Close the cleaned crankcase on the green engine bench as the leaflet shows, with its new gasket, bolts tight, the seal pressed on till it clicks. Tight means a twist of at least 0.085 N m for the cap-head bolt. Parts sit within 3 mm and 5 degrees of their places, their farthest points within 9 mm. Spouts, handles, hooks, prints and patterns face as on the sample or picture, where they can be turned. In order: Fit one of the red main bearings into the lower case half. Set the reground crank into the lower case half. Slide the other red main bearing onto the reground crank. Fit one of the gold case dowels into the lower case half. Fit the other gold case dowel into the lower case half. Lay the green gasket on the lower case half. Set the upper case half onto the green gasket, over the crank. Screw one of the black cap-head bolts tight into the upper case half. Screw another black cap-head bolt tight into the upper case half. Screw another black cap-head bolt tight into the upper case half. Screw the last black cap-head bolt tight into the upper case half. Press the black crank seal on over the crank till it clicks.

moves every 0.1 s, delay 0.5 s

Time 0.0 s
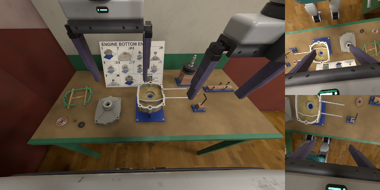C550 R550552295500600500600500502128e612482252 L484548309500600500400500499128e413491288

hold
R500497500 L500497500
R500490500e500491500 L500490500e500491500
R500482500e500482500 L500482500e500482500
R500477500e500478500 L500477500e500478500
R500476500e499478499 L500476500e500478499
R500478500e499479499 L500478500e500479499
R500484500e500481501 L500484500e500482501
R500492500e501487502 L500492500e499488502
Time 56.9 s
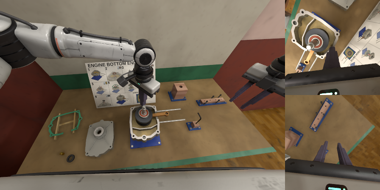C550 R611592315500600500556500417037e636531245 L501601322500600500428500570000e429518304

L447498490e451498484
L441508489e446504479
L441513489e449509476
L445516490e454511474
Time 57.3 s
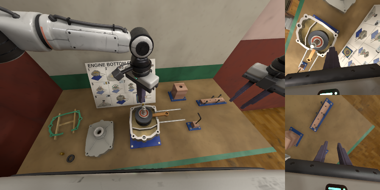C550 R611592315500600500556500417037e635531245 L497593321500600501428500570000e426514303

L451517491e462512475
L464513493e473509480
L477509496
L489505498
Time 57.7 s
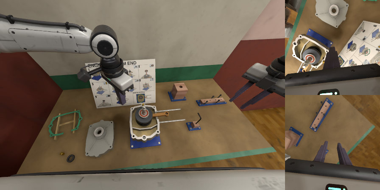C550 R611592315500600500556500417037e636531245 L477592317501600501428500570000e405513295

hold
hold
hold
B498500505
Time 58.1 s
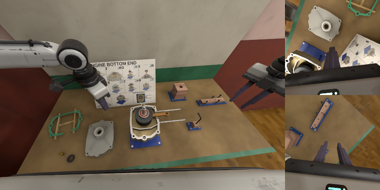C550 R611592315500600500556500417037e636531245 L455599314501600501428500570000e387517284

B494500518
B490500535
R499499500 L499499499 B486499549
B484499558
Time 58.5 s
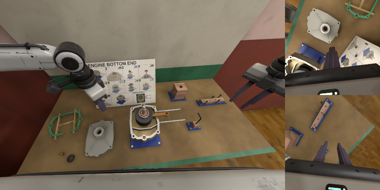C550 R611592315500600500556500417037e636531245 L453600313500600500428500570000e385518283

R499500500 L499500500 B483499559
B485499552
B489500540
L502500500 B494500523
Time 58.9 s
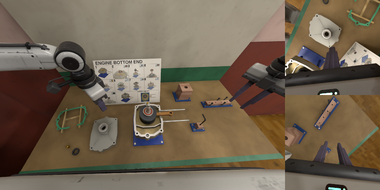C550 R611592315500600500556500417037e636531243 L453599313500600500428500570000e387518286

R501501500
R502501500
hold
hold
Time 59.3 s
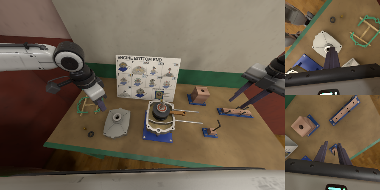C550 R610592315500600500556500417037e636531244 L453599313501600501428500570000e386518285

hold
L494503499500508500500
L486507497500519500534
L477513495500529500500
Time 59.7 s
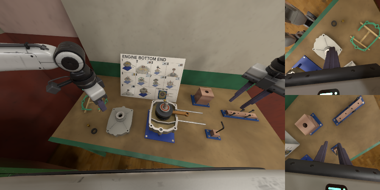C550 R611592315500600500556500417037e635531245 L453599313500600501428500570000e385518282

L470517494500538500500
L468519493500542501500e480511477
L467521493500543501500e483509477
L467523494500543500500e483511475
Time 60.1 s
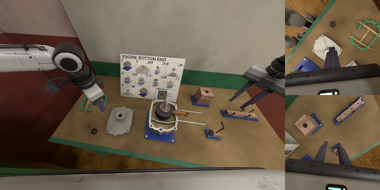C550 R611592315500600500556500417037e635531245 L451600313500600500435500576000e384519282

L468525493500543500500e484512475
L470528494501539501500
L475529495500533501500
L484524497500522500500
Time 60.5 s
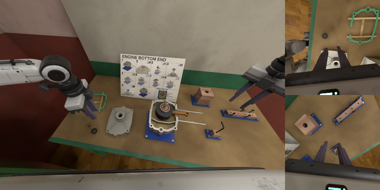C550 R611592315500600500556500417037e636531245 L440607311500600500479500598034e376524273

L493517499500510500500
L498508499
L500502500501501500500
hold
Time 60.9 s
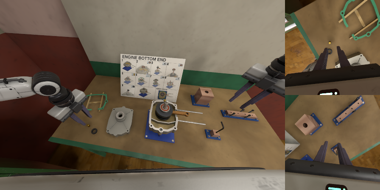C550 R611592315500600500556500417037e636531245 L425620308500600500547500588034e369529263

hold
L500506500499500501490
L500512500
L499515500
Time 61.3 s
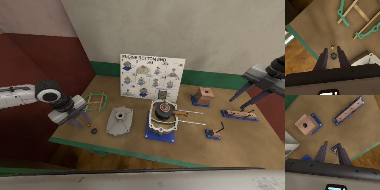C550 R611592315500600500556500417037e636531245 L421626307500600500560500580034e368532261

L499514500
L500509500
L500505500
hold
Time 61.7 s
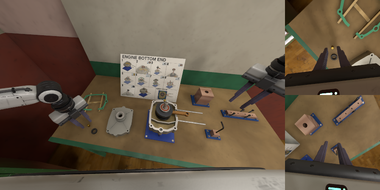C550 R611592315500600500556500417037e636531245 L421628307500600500560500580034e368533261

hold
L500500500500500500476
hold
hold
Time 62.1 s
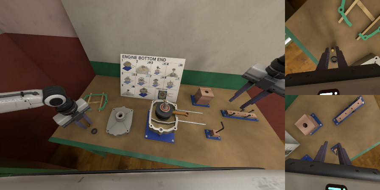C550 R611592315500600500556500417037e636531245 L421633307500600499560501580024e369534263

hold
hold
hold
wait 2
L500491500
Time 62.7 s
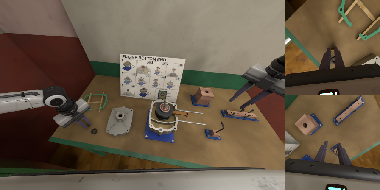C550 R611592315500600500556500417037e636531245 L421634307500600500560501580010e369534263

L503481500
L513471498e501489501
L526465496500500500500e505487509
L538465494e510484519
L546467492
L551471491
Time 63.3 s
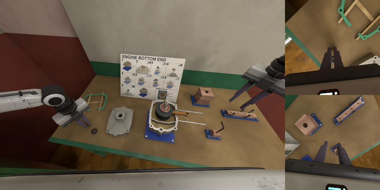C550 R611592315500600500556500417037e636531245 L421631307500600500560500580009e369534262

L553474491
L554475491
L555477491e540483536
L556479491e546481534
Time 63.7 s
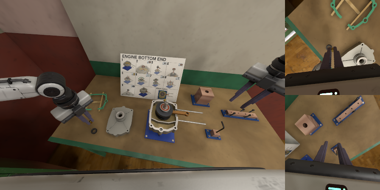C550 R611592315500600500556500417037e636532245 L434616305499600500560500580009e371528266

L556480491e548483530
L557482491e551486526
L557484491e553487521
L557486491
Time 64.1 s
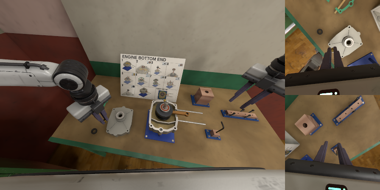C550 R611592315500600500556500417037e636531245 L458604300499600500560501580009e385522283

L558488491
L558492490
L556498490e554498504
L544507493
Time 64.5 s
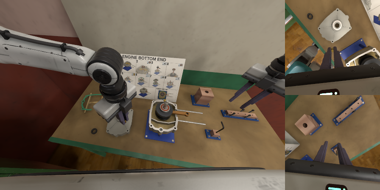C550 R611592315500600500556500417037e636531245 L483595296499600500560501580009e407514296

L529515496
L514519499
L504518500
L500511500
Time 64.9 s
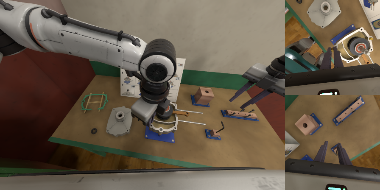C550 R611592315500600500556500417037e636531245 L506591292499600500560501580009e433510302

hold
hold
hold
L499503500
